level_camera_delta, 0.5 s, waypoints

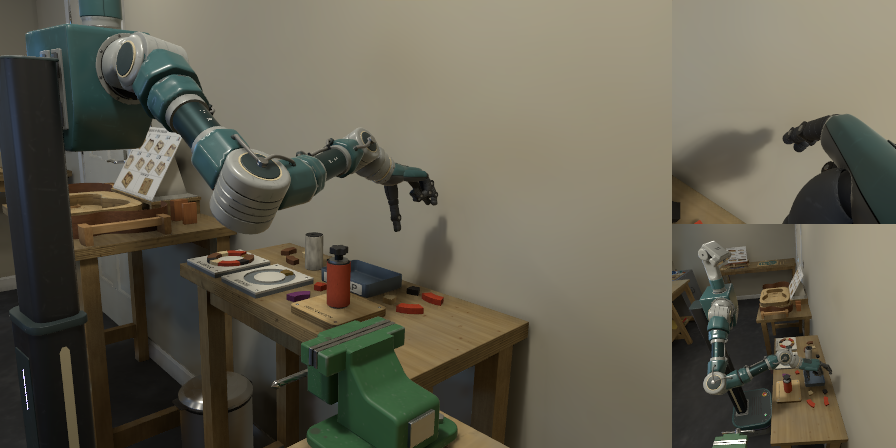R 173 224 1141, 37 92 15, 68 -38 62, 96, tips 15 -12 123, 23 106 124, 6 106 125, -10 40 66, -21 39 59. Camera 432, 0 22 98, 100 -1 0

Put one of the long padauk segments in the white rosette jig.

R507503489499505501500t500500500i499500500m499500500r500500500l500500500
